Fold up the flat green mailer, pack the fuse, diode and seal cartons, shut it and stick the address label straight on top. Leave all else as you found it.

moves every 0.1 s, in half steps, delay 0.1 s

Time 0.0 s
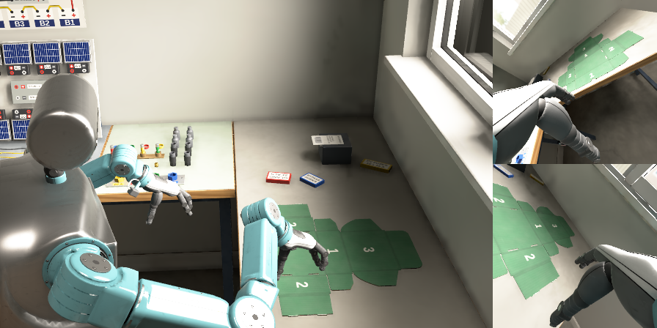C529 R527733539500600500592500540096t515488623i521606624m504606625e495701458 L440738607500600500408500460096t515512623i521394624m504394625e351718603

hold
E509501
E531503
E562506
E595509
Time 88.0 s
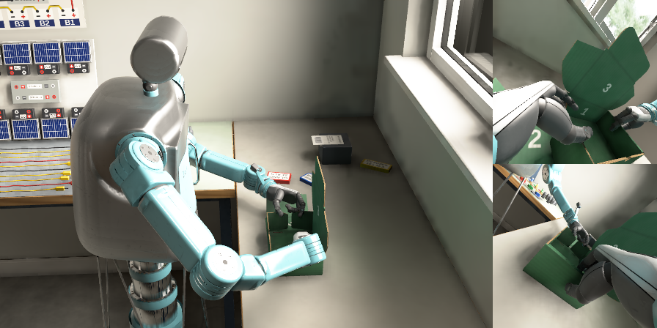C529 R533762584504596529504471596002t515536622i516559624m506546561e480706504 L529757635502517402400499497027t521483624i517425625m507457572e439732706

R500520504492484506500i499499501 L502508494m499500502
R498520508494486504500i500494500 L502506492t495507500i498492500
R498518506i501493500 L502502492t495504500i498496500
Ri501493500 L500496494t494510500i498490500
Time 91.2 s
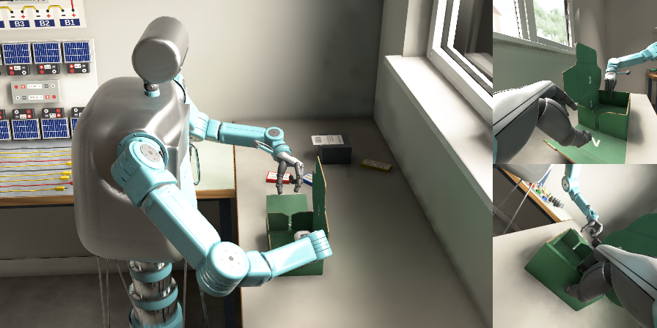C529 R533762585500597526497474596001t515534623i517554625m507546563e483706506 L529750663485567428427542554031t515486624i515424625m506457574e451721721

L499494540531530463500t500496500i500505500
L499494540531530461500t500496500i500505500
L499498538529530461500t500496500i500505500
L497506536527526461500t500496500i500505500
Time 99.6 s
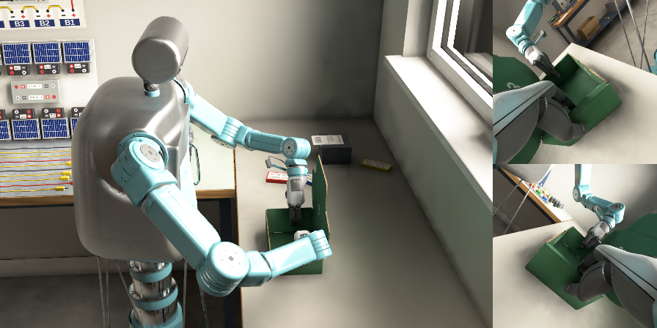C529 R533762585500596527497473596000t515536623i516556625m507546563e483706506 L531762635500600501497499600013t516475624i517440623m507455568e479720704

L502494514462500499500t501486497i500503499m500502504
L502496514464498499500t502477494i501511497m500502500
L504502510468498499500t502474493i502517494m500500497
L504506510472498499500m500500497
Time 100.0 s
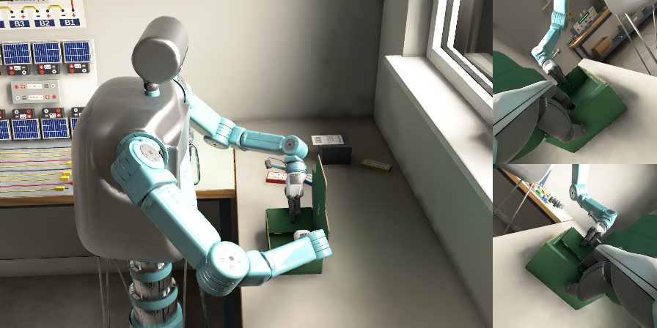C529 R533762586500596527497473596000t515536623i516556625m507546563e483706506 L530761636501597475498525597015t515476625i517438624m506455574e472722707

L502510508482498500500i502512496m500500497
L500518508i501510497m500501496
L500524506500500502500
L500528504504500502500m500502495
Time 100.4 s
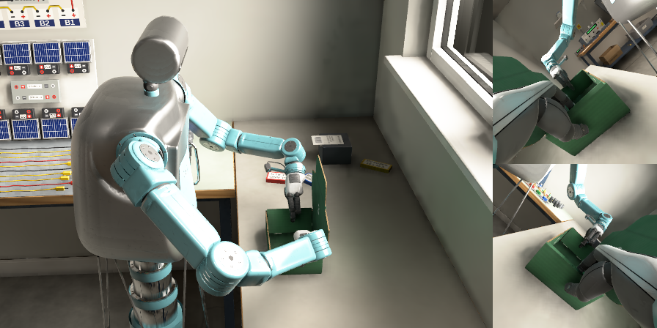C529 R533762586501596527497473596000t515536623i516556625m507546563e483706507 L531761636502593464498536593014t515475625i517442623m506450574e469724707

L500528504508498502500i502510496m500503495
L498528502510498504500m500503495
L498528502508498504500
L498526502506500504500
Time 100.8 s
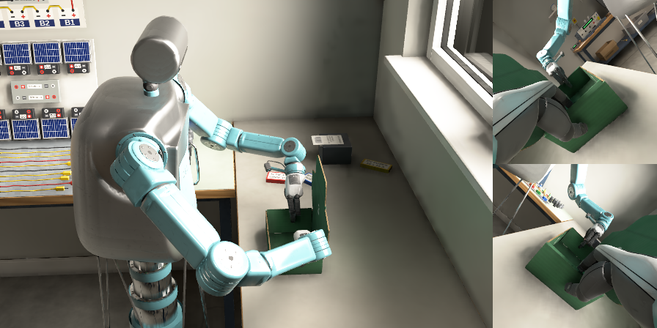C529 R533762586501596527497473596000t515537623i516556625m507546563e483706507 L531762636502595470498530595012t516473624i517444623m506447572e471723707

hold
Rt502508498i502488496
hold
hold
L498514504494498502500t501489497i500505498m500501499
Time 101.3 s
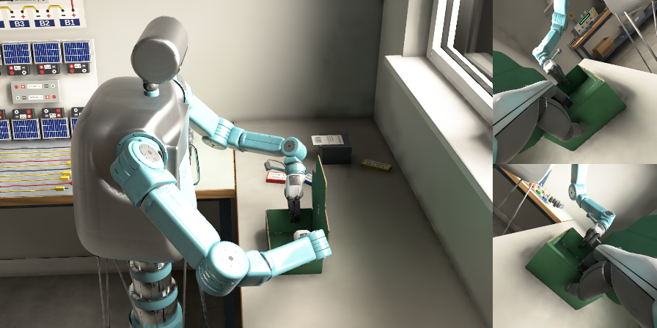C529 R533762586501596527497473596000t515537623i516556626m507546563e483706507 L531762636502597476498525597011t516472624i517445623m505447571e472722707

L498504504492498502500t500499500i500501500m500501500
L500496508484500502500t500501500i500499500m500500499
L502492510476500501500i500501500m500500499
L502492512472500501500i500502499
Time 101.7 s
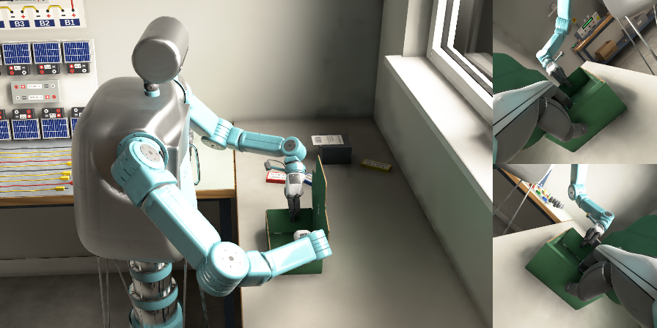C529 R533762586500596527497473596000t515536623i516556626m507546563e483706506 L530761637501595469497531595015t515474624i517440624m505447572e471723708

L502496512472498501500t500498500i498494501m501507502
L500504510482498500500t500497501i498494502m501509502
L500512506492500500500t500500501i499496501m501510503
L500522504t500494499i501507499m500505501
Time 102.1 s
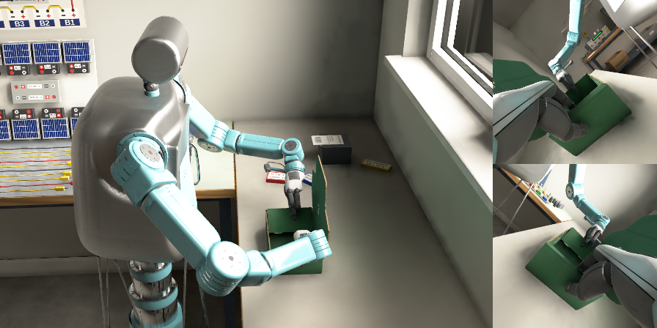C529 R533762586500596527497473596000t515536623i516556626m507546563e483706506 L531759638502589455497545589016t515474624i515434625m506451573e467725707

L498530504t500488497i502515496m500502499
L496536504504500502500t501482495i503517495m500500497
L496540506506500504500m500500497
L496540506508500504500m500500497
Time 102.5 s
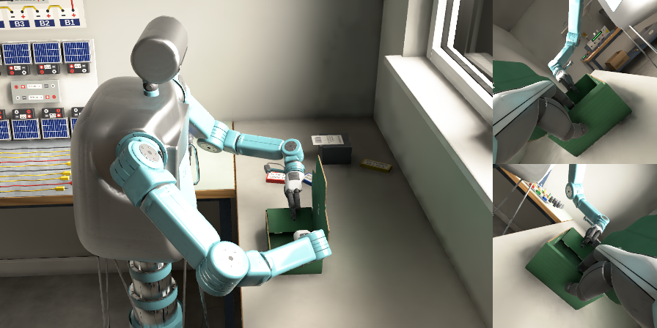C529 R533762585501596527497473596000t515537623i516556626m507546563e483706507 L531760637503589455498545589015t516473624i516436625m506451571e467725707

L494540506510500504500
L494540506510500506500
L494538506508500506500
hold
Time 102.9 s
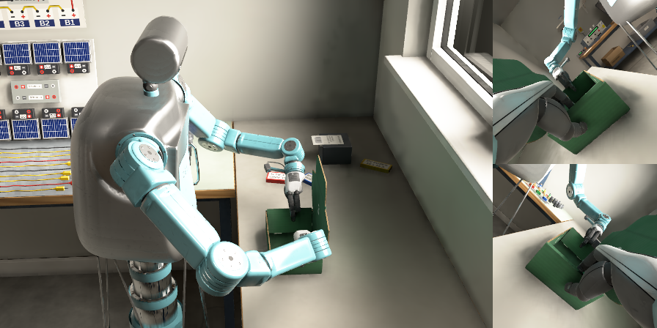C529 R533762585501596527497473596000t515537623i516556626m507546563e483706507 L531760637503592461498539592012t516471624i516439624m506448569e468724708

L494538506502500506500
hold
hold
R498514498t502511496i503484494 L494534510t501483495i502514495
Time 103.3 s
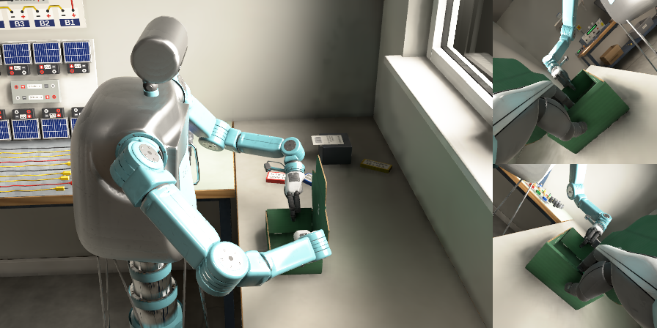C529 R533762585501596527497473596000t515537623i516556626m507546563e483706507 L531761637503593463498537593012t516470624i516439624m506448569e469724708

R496514502t503523490i505473486m500499501 L494532510t503471488i504525488
R496514504t505533482i508463477 L494532510502500506500t504464483i506532483
Rt506534482m500499500 L494532510504498506500
Rt506535481i508463477 L494534510508500506500t504463483i506530483
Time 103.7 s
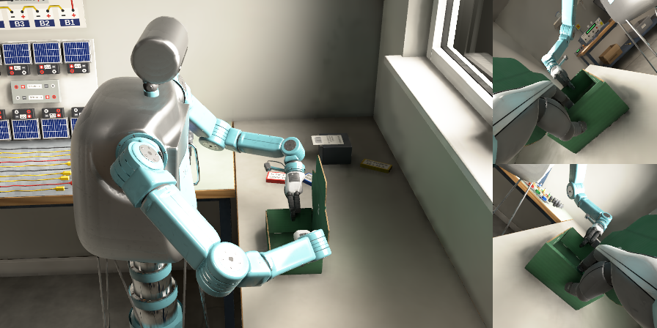C529 R533762586501596527497473596000t515537623i517555625m507546563e483706507 L531761637503593464498536593009t516469623i516443623m506448569e469723708

L494534510512500506500
L494534510516500506500
L494534510518498506500m500503499
L494534510518498506500
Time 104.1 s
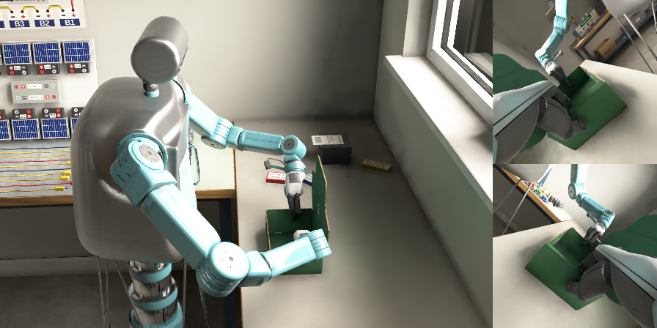C529 R533762586501596526497474596000t515537623i516555625m507545563e483706507 L531761637503597475498525597006t516467623i516444623m506448569e471722708

L494534512516500506500e508494502
L494534512514500508500
L494532512512498506500
L494532512508498506500
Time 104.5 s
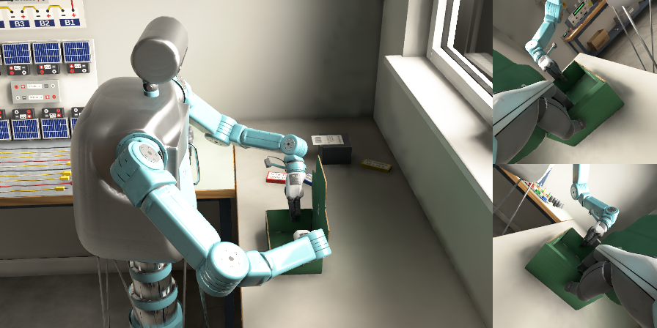C529 R533762586501596526497474596000t515537623i516555625m507545563e483706507 L531761638503599487497513599004t516466623i517445623m506449568e474720708

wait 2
Rt504527488i506471485 L494530512
Rt501510497i502490496 L494530510
R496510502t500499500i500501500m500500501 L494528508
R496506502t500499500i500501500m500500501 L494528506
R496500502t500498500i499501500m500501500
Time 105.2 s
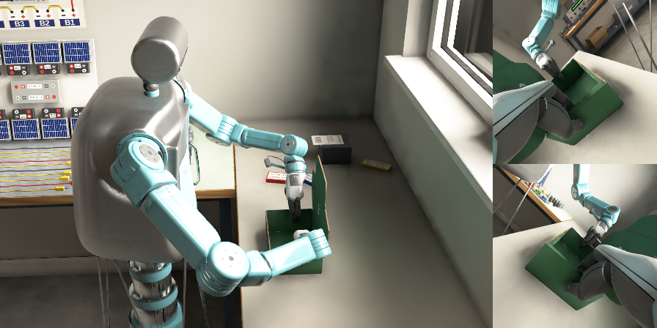C529 R533762586500597526497474596000t515536624i516556626m507545563e483706507 L531761637502599490497510599004t516466623i517446623m506449567e475720708

R498490502t501498500i500502500m500500499
R500470502t501496500i499506500m500499501
R502450502500502502500t501505499i501493498m499497511e508472484 Lm500502500
R498436506500516506500t502521493i504477491m499498509 L494526502498502504500
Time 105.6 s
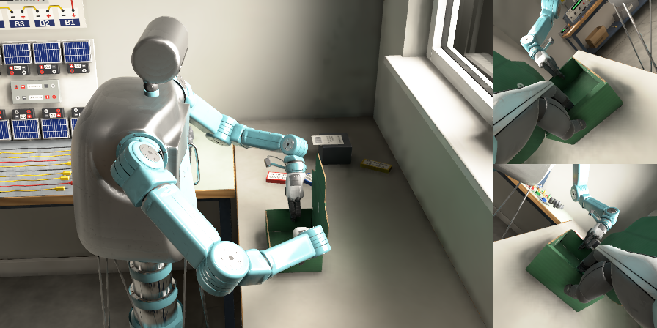C529 R532759586500597526497474597005t515533624i516559626m507546563e483705506 L531762638502599490496510599003t516466623i517447622m506450567e475720708

R494436514500532510500t504535484i507464481m500500503
R492456518500542512500t505535482i508462477m500500497 Li505525485m500502500
R491480520502546514500
R489494522504546514500m500500497
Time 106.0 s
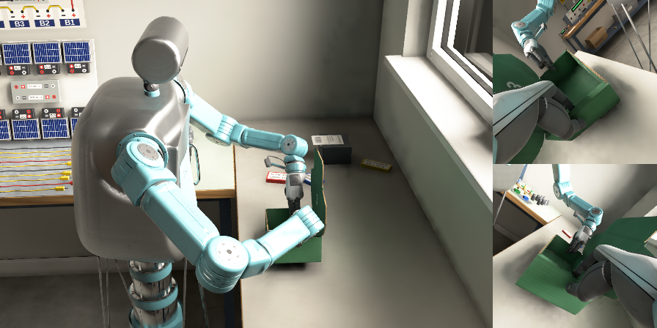C529 R531748588499597525514475596000t514538623i516556625m506544570e483698500 L531762639502599490497511599001t516465623i517448621m506451566e475720708

R487496528504546514500m500500497 Li505523486m500502499
R483496534504546516500t511534482m500500497
R481498539506546516500t511534482m500500497
R483500540506546514500 Li505522488m500501498
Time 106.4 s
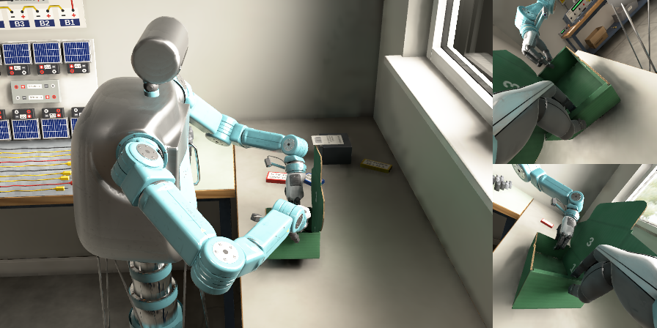C529 R529745591499597525548478585000t508537622i517553625m506544566e481696497 L531762639501599490497510599000t516466623i517449621m506453566e475720709

R483504542506546514500
R481504547508544514500t519535484i506473481m500501499
R479506553508544516500i505477484 Lm500501499
R479510555508544518500t525531488i504482487m500501499
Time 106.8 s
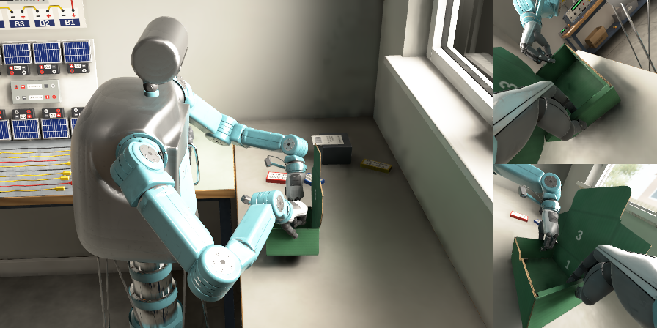C529 R527743595501596527580483558000t493540618i519540619m506544564e479705501 L531762639501600490497510599001t516468623i518452620m506454564e475719709

R478512559508542518500t528530489i503486490
R476514567510536516500t530525492i502490494 L494518488
R474518575510532516500t530521495i501495498
R474522581512528518500i500499501e508546584 Lt504460482i503516490
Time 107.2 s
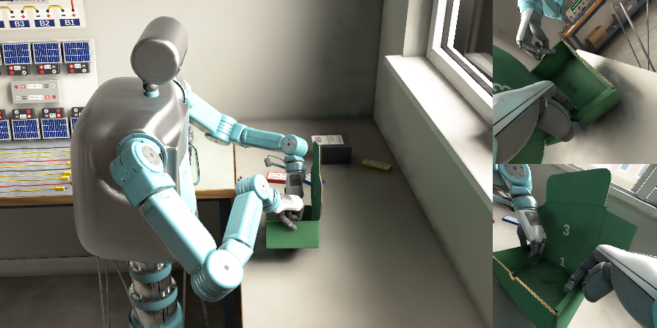C529 R524741601503596528596489526000t486554610i522524609m506545563e480714512 L531763641502600491496509599002t516472624i518455619m506455563e474719709

R508502496500492498500i500500501e498492484 L502502498500500500500
hold
R510510494500486498500i500498499 L502502488502500500500
Ri501496496 Lt503462483i504518488
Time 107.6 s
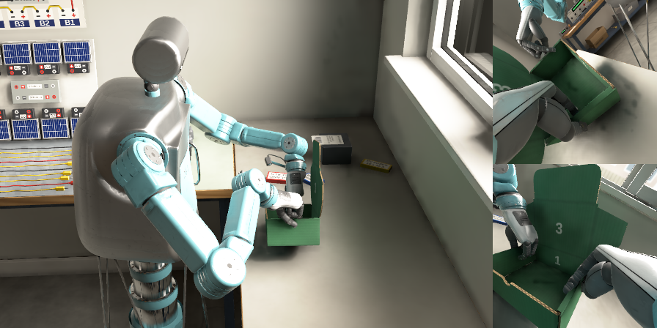C529 R525739601506596527598489518000t491557612i522524611m507546563e481715514 L531763642502599489496511599002t516471624i519454619m506455563e474719710

hold
R494504512t523512496i500500499m500498500 L500504492
R494504508t519497505i497519510m500500502
R496502504504488502500t517475511i494539514m500498505
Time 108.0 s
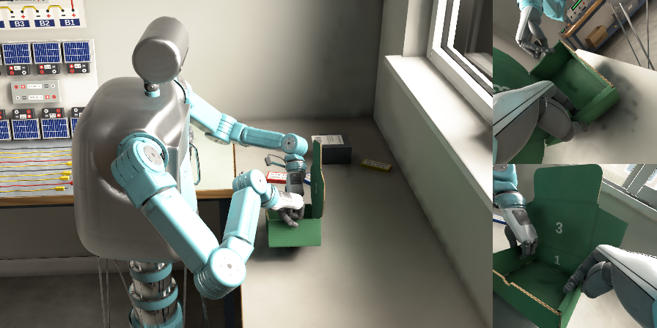C529 R526740600506596527598489518000t492557612i522525611m507546563e481715514 L531763642502599490496510599002t517471624i518454619m506455563e474719710

R496500500502484502500t520465512i493549513m499497509 L500506492
R498502500496474500500t520462509i495545507m499498508
R500502502492458498500t522472504i498525501m500498505
R500504502488446494500t520483501i500506500m500500502
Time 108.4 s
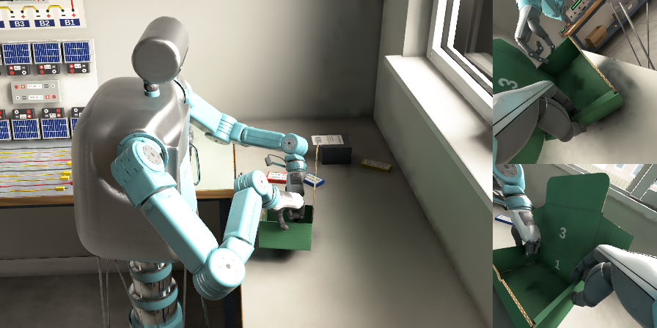C529 R525739599504597526595489528018t501524622i515571625m506544572e481713511 L532763642502600490496510599002t514471624i518454619m506455563e474719710

R500502502486440492500t520491500i500497500m500500502
R500502502484436492500t516498500 L498510498
R502502500484436492500t511503500m500500501 L500510498502500500500t507464484i504520487
R502504498488436490500t505506500 L500510498506500502500
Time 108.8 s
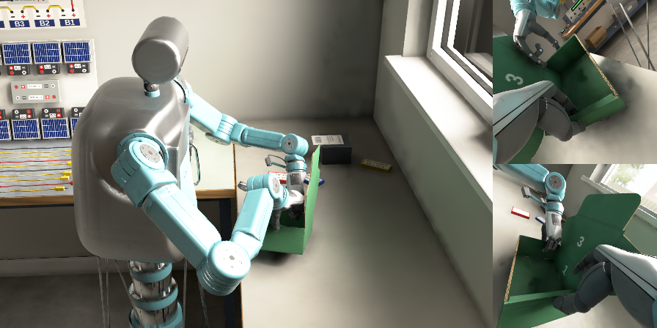C529 R525739599500599516574489567039t523506624i515576625m506543574e485704506 L531763641502599490497510599001t513469623i518452620m506455563e474719709

R502502496490436490500t503508500 L500510496508500502500
R502500492494440490500t493508501 L500510496512500500500t507466484i505522485
R502500490500446490500t489507501 L500510494516500500500
R502500486508458490500t488505500 L502510492520500499500
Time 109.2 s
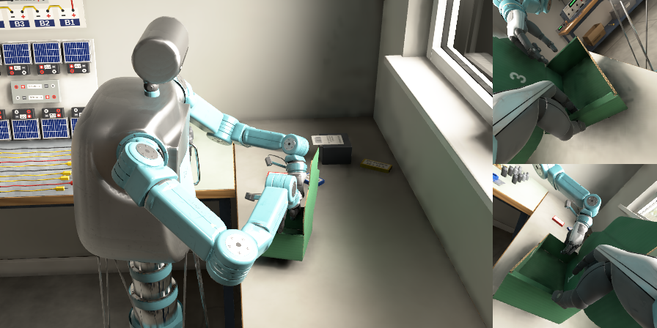C529 R525739598502600509535491593032t527513624i515576625m506543575e489697505 L531763640502600495497505600000t514468623i518452620m506455563e476719708

R502500482514472494500t493503500 L502510492522500501500
R498502492516482496500 L502510490524498501500
R488506516516488496500 L502510490524498501500
R483508536514490496500 L502510492520500499500
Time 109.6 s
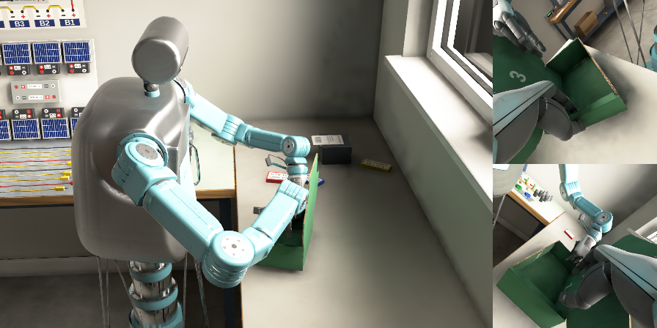C529 R525739596505598518512482598027t516518624i515576625m506543575e486696502 L531763638501599511496489599000t513468623i518452620m506454563e481718705

R481510543514490496500e502516516 L502510494518500500500
R481510543514490496500 L502510494516500502500
R481510539512490498500 L502510494512500502500
R485508530510494498500 L500510494510500502500
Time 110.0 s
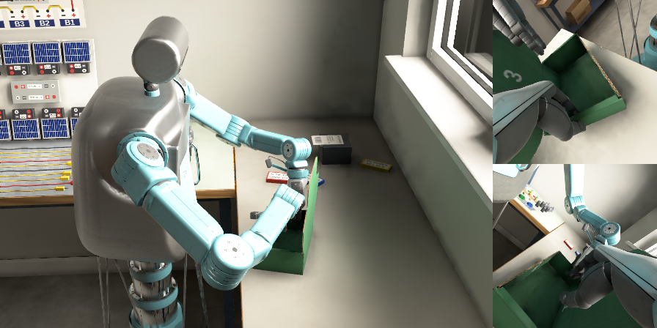C529 R521740605506596528504471596026t515518624i515576625m506543575e486700505 L531763637502597524496476597001t514470624i518452620m506455563e485717701

R494504516 Lt508464484i505521487
Li504519488
hold
Li505521487
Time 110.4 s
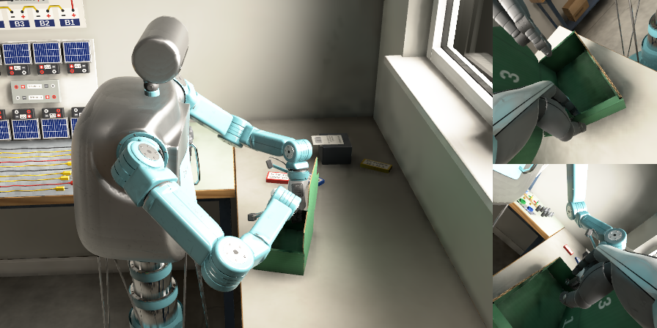C529 R519741609507594533501467594026t515518624i515576625m506543575e486703507 L532763637501596526497474596001t514470624i518452619m506455563e486717699

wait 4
R502502498500498500500
hold
hold
hold
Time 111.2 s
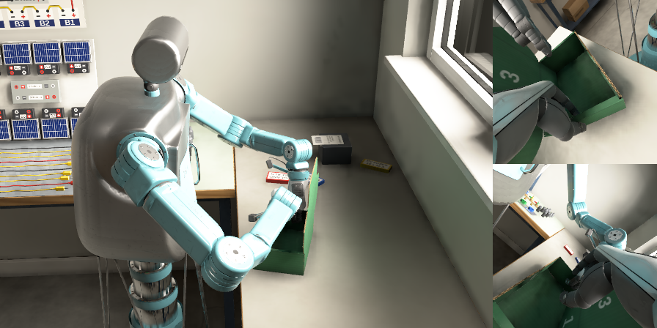C529 R519742608506594533500467594026t515518624i515576625m506543575e486703507 L531763637501596526497474596001t514470624i518453620m506455563e486717699

R499508522498506500500
R495514544494510498500
R492518562494512496500
R490522568492514494500
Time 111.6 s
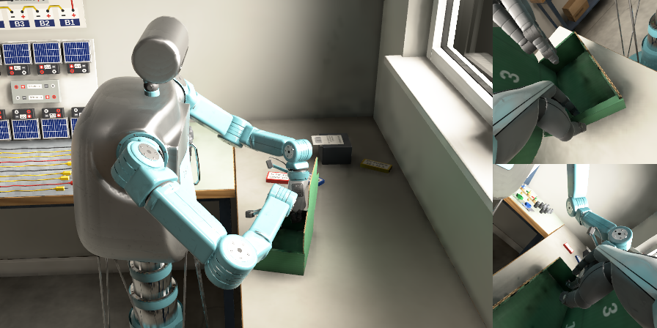C529 R518743615509595530504470595026t515518624i515576625m506543575e488704510 L531763637501596526497474596001t514470624i518452620m506455563e486717699

R488524572492516494500
R490524572494518494500
R494524568494516494500
R496524560494512494500
